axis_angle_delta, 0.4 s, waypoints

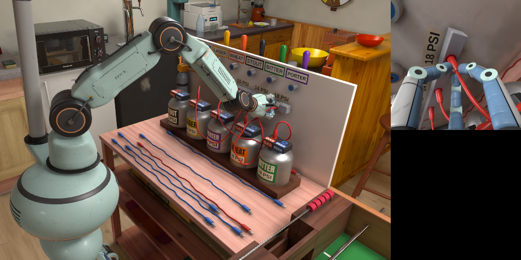R 742 -176 279, 92 8 -38, -39 15 -91, 9, tips 0 -15 146, 9 8 146, -9 6 146. Base. Camera -306 -945 844, 57 67 -47, 78 -63 3

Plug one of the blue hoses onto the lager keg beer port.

position: -1.4 0.2 1.2; rotation: 0.86 0.51 -0.04 0.6; gripper: 3.6; thumb: 0.0 -1.1 0.2; index: 1.4 0.5 0.0; middle: -1.4 0.7 0.1
base: 0.0 0.0 0.0
